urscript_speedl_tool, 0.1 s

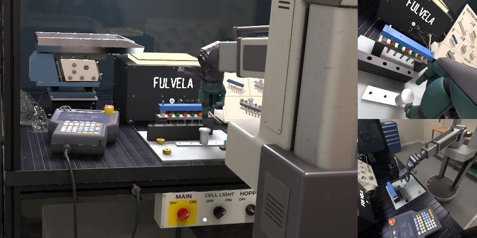R 105 412 1747, 0 100 -1, 9 0 100, 24, tips 15 18 122, 15 77 123, 6 37 87, -9 31 78, -18 33 70. Base. Camera 509, 1 23 97, 100 -6 0

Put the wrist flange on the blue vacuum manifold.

speedl(in_tool([-0.003, 0.008, 0.001, 0.00, -0.03, -0.67]), a=5)
rq_move(189)
set_thumb([0.000, 0.000, 0.000])
set_index([0.000, 0.000, 0.000])
set_middle([0.000, 0.000, 0.000])
set_ring([0.000, 0.000, 0.000])
set_little([0.000, 0.000, 0.000])
set_base([0.000, 0.000, 0.00])
